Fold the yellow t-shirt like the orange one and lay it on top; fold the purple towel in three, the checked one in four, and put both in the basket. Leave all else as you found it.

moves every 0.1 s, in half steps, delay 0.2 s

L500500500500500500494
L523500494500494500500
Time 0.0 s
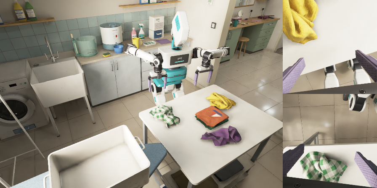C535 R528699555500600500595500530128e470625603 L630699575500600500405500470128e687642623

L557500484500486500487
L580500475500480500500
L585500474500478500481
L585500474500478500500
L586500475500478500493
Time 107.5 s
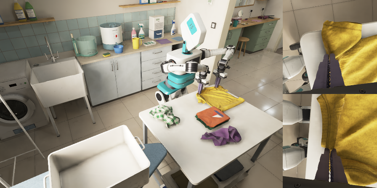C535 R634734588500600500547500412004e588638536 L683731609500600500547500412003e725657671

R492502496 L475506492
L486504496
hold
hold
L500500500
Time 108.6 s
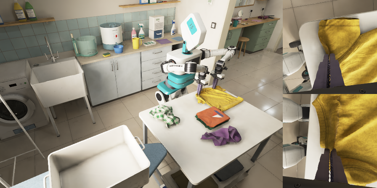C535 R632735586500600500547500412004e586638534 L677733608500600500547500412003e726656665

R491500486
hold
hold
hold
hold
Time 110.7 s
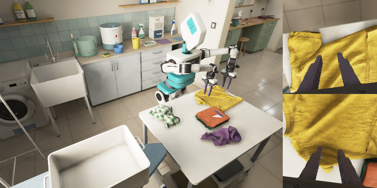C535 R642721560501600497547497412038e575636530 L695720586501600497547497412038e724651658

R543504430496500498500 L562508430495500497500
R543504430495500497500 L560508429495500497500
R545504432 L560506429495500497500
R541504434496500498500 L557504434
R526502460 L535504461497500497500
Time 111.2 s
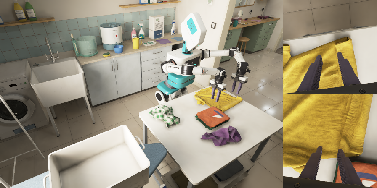C535 R653722543503600494547494412038e579640530 L710721569502600494547494412038e722653646

L511502485
R500498500
R500500500499500498500
R500502500500500500497 L501502502500498500497
R500514500504500502500 L502512512503492503500
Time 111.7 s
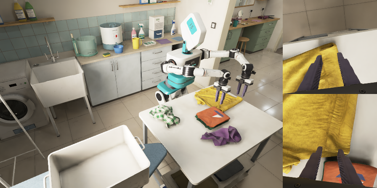C535 R659722534504600493547492412038e583643530 L718722560504600493547492412038e720654639

R497526500508500504500 L504526520507486505500
R494534499509500505500 L505534525511482507500e501506504
R494534499509500505500 L504534523511482507500
R497532500 L502530514
R499530498 L499530506
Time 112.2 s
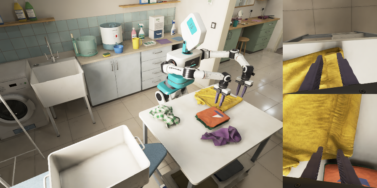C535 R658727534501600497547497412035e583646530 L718727563501600497555497416035e721655640

R500528500 L500528503
R500526500 L500526500500500500497
R500516500 L500516500500498500497
R500506500 L500506500500500500497
L500500500500500500508
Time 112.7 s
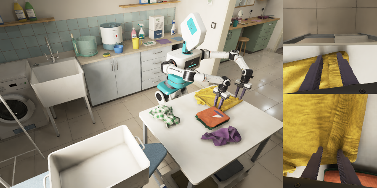C535 R658735534500600500547500412035e585651529 L719735565500600500559500419035e721658640

hold
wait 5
R500500500500500500493 L500500500500500500494
hold
hold
hold
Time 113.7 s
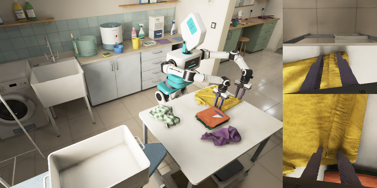C535 R658736534500600500547500412035e585651529 L719735565500600500559500419033e721659640

hold
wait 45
R500500500500500500493 L500502500500500500494
hold
hold
R500500500500500500504 L500500500
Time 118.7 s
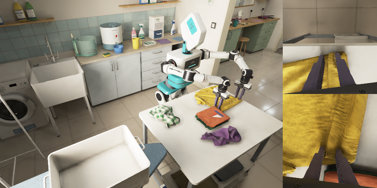C535 R658736534500600500547500412028e585651529 L719735565500600500559500419027e721659640

hold
hold
R500500500500500500494 L500500500500500500494
hold
hold
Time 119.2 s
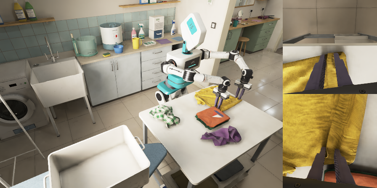C535 R658736534500600500547500412022e585651529 L719735565500600500559500419015e721659640

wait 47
R500500500500500500492 L500500500500500500492
R500500500500500500492 L500500500500500500492
R500502500500500500492 L500500500500500500492
hold
R500500500500500500495
L500500500500500500495
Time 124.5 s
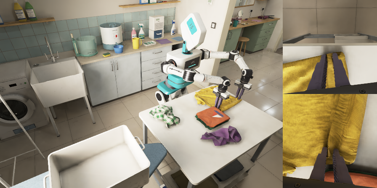C535 R658736534500600500547500412010e585651529 L719735565500600500559500419015e721659640

hold
hold
hold
hold
hold
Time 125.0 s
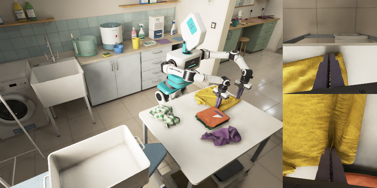C535 R658735534500600500547500412003e584651529 L719735565500600500559500419003e721659640

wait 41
R503490495 L502492496
R505478491 L505482491
R507474489 L505476488
R505474491 L505476491
R505472491 L505476491
R505474491 L505478491
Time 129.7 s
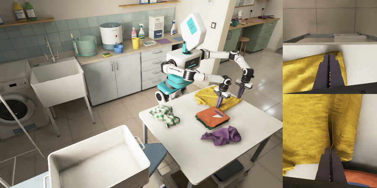C535 R659732532500600500547500412003e585650529 L719732564500600500559500419003e721658638

R503484495 L503486495
hold
R500500500 L500500500
hold
hold
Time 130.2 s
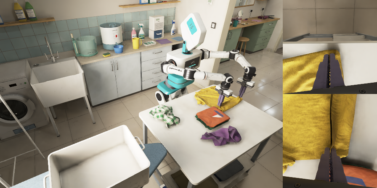C535 R660727531500600500547500412003e585648530 L720728562500600500559500419003e720656637

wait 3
R510494487499498498500 L506498492499500498500
R518488472496496498500 L513496487497500497500
R522488466495496497500 L516496484496498498500
R520488468495496497500 L514496483496498498500
R520486468495496497500 L514494483496498495500
R520488468495494497500 L513496484496498495500
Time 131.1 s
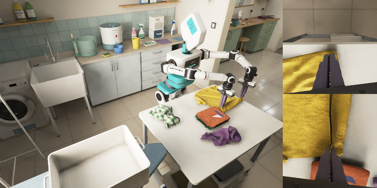C535 R663725525502600497549496413003e587648531 L723727559501600498560498420003e719656636

R520498468492494496500 L514500486495498497500
R520508468492494496500 L514506486
R520514468493494495500 L511510485497498497500
R520514468493494495500 L510510484496498495500
R518514469493494495500 L513508484495498497500
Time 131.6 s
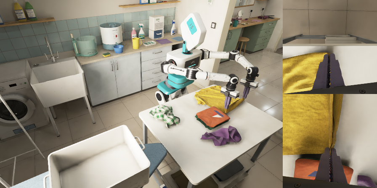C535 R669724516505600492553490416003e591650533 L726727555504600495560493421003e718656634

R518514469493494495500 L514508486495498497500
R517520473493494495500 L511514488
R516528479493494495500 L509520489496500495500
R515530480493494495500 L509522489
R513528481495494497500 L509518492496500498500
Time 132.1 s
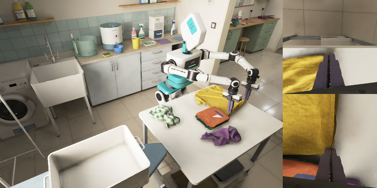C535 R673729509510599487557483420003e593654534 L729730551507599491561489422003e718658632

R508518488496496498500 L506510495496500498500
hold
L500500500
hold
hold
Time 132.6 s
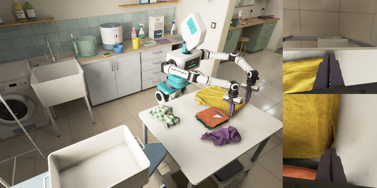C535 R676734506512598484560479423003e595657534 L731734550509599488561486422003e718660632

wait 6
R498498501502510496500 L497496500498488501500
R497494505505522493500e491486495 L496492501495474504500
R497492505506528492500 L494490502494470505500
R499492506505528491500 L493492501494470505500
R497494505504528492500 L493492501497470505500
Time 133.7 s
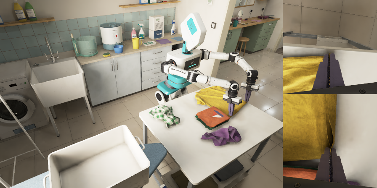C535 R675733506514598484553479418003e594656533 L730733550509599488568485428003e718659633

R497494505505528493500 L493490501497470505500
R497492505506528492500 L494490502494470505500
R498492507505528491500 L494492502494470505500e503488510
R498492507505528491500 L493492501494470505500
R497494505505528493500 L493490501495470504500
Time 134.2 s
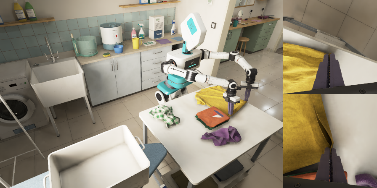C535 R675731508518597485525481405003e590653531 L728730550507599485587486453003e719658635

R501494504508528494500 L493492501497470505500
R504494507508528494500 L493494498498470507500
R504494507508528494500 L492494496496472508500
R504494507508528494500 L489494496496472508500
R505496506508528494500 L489494496497470505500
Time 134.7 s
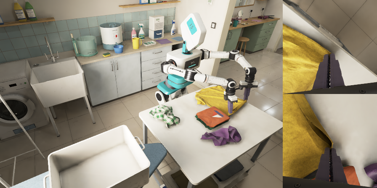C535 R675729509520597485500485401003e588652530 L726728550507598484597489477003e719656636

R505496506508528494500 L491494495497470505500
R504496507508528494500 L492492496496472508500
R504494507509528495500 L490492498496472508500
R504494507509528495500 L490494498498470507500
R504496507508528494500 L491494495498470507500
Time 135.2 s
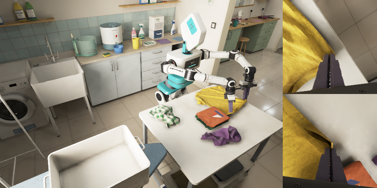C535 R676728511522597486473493404003e587651530 L724726549505598482600496504003e719656636

R504498507508528494500 L489494493498472507500
R506498508509528495500 L489496493496472508500
R508498506510528494500 L489498493496470508500
R508498506509528495500 L489498493498470507500
R506498508509528495500 L488498492498472507500
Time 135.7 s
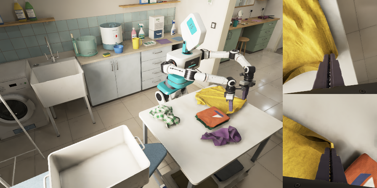C535 R677727513524596489446503416003e587650531 L721725548503598480594504534003e719655636

R508498509509528495500 L488498492498472507500
R506498508509528495500 L489498493498470510500
R508498506508528494500 L488498492498470510500
R508498506509528492500e501490502 L489498493498472507500
R506498508510528494500 L489498493498472507500
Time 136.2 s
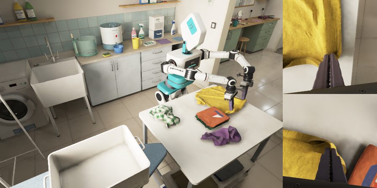C535 R679726515525596490428512432003e588650531 L718724546502598479582510556003e719655635

R508498506510528497500 L491498492499470508500
R508502506510528497500 L489502491499470508500
R508504506510528497500 L489504491499472508500
R508502506509528495500 L489502491499472508500
R508502506510528494500 L492502491498472510500
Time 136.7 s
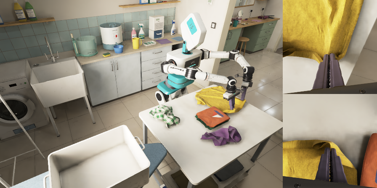C535 R681726517528596492412522457003e589649532 L715724544500598478561517578003e718655633

R508502506512526495500 L491502492498472510500
R509502505510526497500 L491502492499470508500
R509500505510528497500 L489502491499470508500
R507502505509528495500 L489504491499472508500e496494495
R507502505509528495500 L489504491499472508500
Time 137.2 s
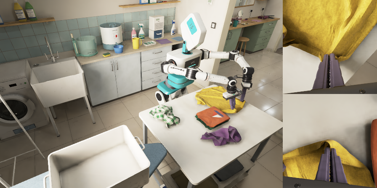C535 R684727519529595494405528484003e590649532 L712725541498597477536522591003e717656632

R508502504512528495500 L492504491499472508500
R508504504512528495500 L494504492499472508500
R508506504510528497500 L494506492501470510500
R507504502512526498500 L494506492501470510500
R508506501513526497500 L495506491499472508500
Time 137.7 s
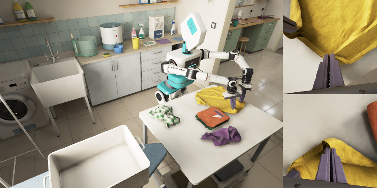C535 R686728520532595495406532512003e591650533 L710726539496597476509525596003e717655630

R507506502512528495500 L495508491499472508500
R507506502510528497500 L495508494501472510500
R507504502510528497500 L494506492501472510500
R508506504513528497500 L495506491499472508500
R508508504513526497500 L494508490499470508500
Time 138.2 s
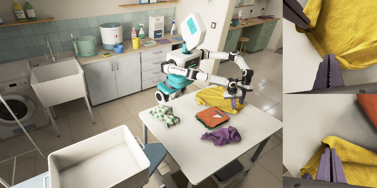C535 R688729520534594497414532539003e592651533 L708728537494597475480524595003e716656629

R514518498515526493500 L496522485497470513500
R519526495516526492500 L499532480497474515500
R513520494512516495500 L500526484497484513500
R504506499 L501508494498494504500
L500500500
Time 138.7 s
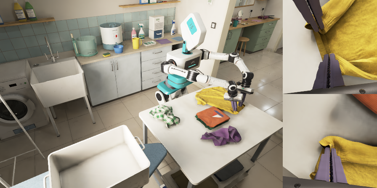C535 R691733520538593500427529562003e593654533 L707732533491596472456522587003e715659627

R500500500499500498500
hold
hold
hold
R499500498500500500523 L500500500500500500523
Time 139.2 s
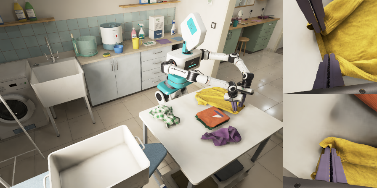C535 R692734520539592501429529564003e593655533 L707733533490595471453522586003e715660627

hold
hold
hold
hold
hold
R498498501 L500498500
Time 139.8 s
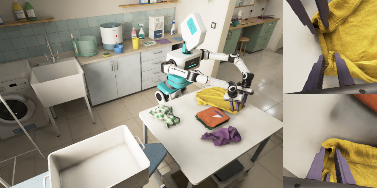C535 R691734520539592501429529564023e593655533 L707733533490595471453522586026e715660627

R494486499 L503484503
R490472498500500500504 L504470507500500500504
R487462497 L505462509
R487462497500500500506 L506462508500500500506
R488464495 L505464506
R489468496 L505468506
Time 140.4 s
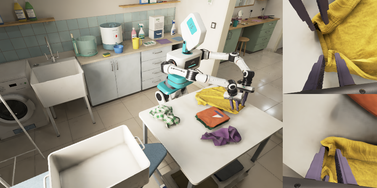C535 R690730520539592501429529563026e591652532 L708729534490595471453522586026e716658629

R493480498 L504478505
hold
hold
hold
hold
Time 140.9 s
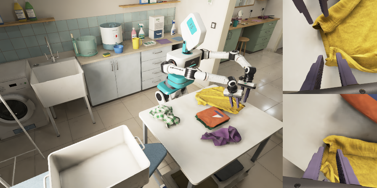C535 R687722519539592501429529564032e588648531 L709721535490595471453522586032e716655630

hold
R479492509499492506500 L499496521505514496500
R459486519497482513500 L499490540508526494500
R450480521494478515500 L498484548509532492500
R451482520494478515500 L498484548509532492500
R453484521496480514500 L501486548509532492500
R453482521497480515500 L501486548509532492500
